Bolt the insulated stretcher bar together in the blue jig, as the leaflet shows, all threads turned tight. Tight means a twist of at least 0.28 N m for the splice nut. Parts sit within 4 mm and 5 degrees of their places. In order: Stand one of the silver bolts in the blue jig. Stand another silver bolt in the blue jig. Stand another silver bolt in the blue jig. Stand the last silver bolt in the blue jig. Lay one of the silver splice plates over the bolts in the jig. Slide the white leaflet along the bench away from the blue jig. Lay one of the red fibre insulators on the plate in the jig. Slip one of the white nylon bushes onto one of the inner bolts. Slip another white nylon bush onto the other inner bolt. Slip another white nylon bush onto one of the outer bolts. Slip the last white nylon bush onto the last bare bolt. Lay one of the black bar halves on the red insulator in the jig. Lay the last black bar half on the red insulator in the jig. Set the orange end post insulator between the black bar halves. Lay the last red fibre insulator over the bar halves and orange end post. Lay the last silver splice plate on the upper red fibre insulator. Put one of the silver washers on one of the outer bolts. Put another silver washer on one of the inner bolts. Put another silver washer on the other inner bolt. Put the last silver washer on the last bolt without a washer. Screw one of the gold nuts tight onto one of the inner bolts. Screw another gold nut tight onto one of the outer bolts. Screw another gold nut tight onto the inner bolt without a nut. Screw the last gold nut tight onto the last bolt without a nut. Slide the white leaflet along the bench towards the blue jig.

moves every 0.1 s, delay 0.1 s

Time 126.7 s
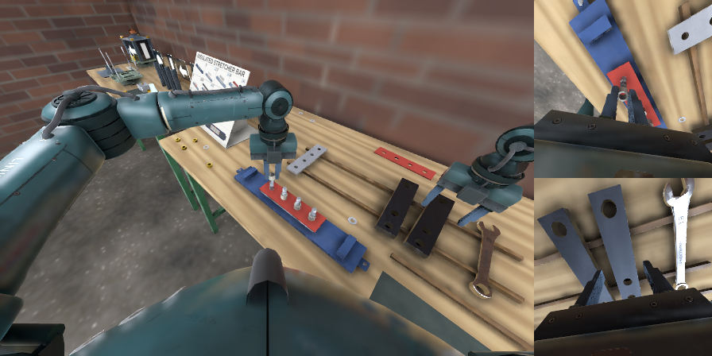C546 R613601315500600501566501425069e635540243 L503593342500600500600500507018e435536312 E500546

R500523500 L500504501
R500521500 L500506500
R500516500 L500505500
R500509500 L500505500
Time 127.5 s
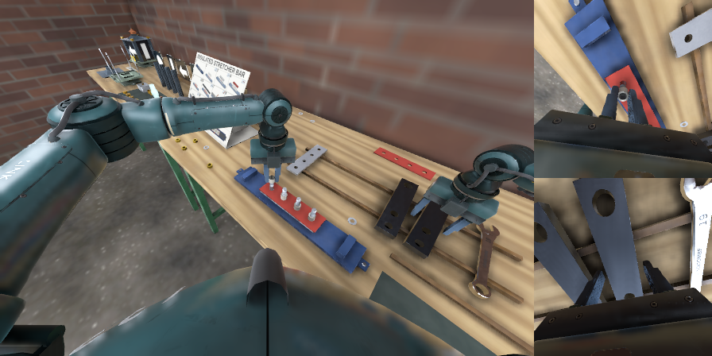C546 R613611316500600501566501425069e635541244 L503597342500600500600500507018e435537312 E500546

R500500500500500501460
R500500500500500500460
R500500500500500500460
R500500500500500500490
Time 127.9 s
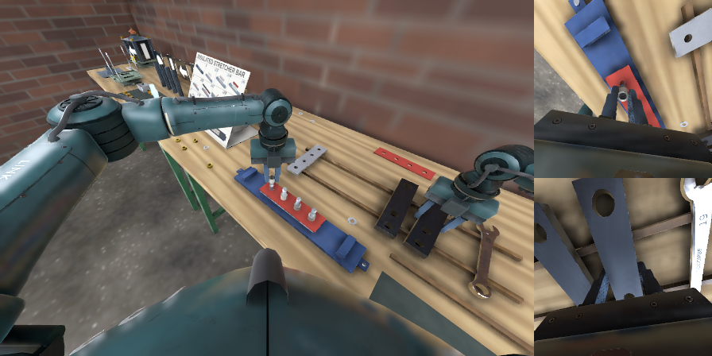C546 R613611316499600501566502425050e635541244 L503596342500600501600500507018e435537312 E500546

R500500500500500500490
R500500500500500500490
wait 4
L500508500
L500516500
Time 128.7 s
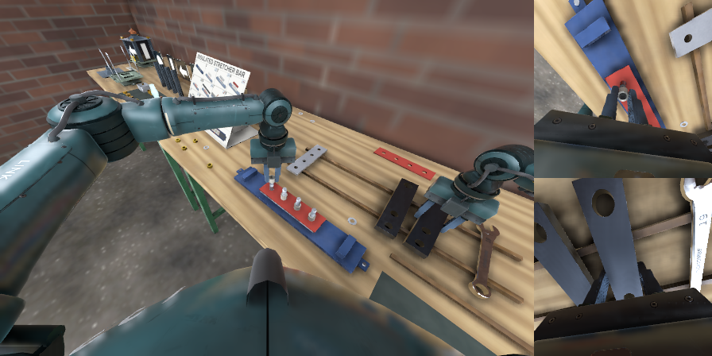C546 R613611316499600501566501425050e635541244 L503598342500600501600500507018e435538312 E500546

L500519500
L500517500
L500513500
L500508500
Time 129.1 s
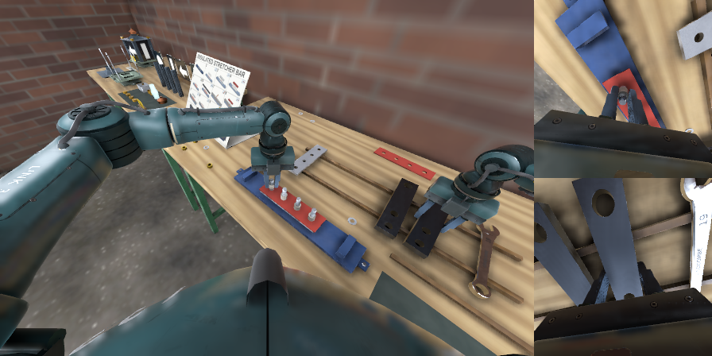C546 R613611316499600501566502425050e635541244 L503604342500600500600500507018e435542312 E500546

L500503500
L500501500500500500513
hold
hold
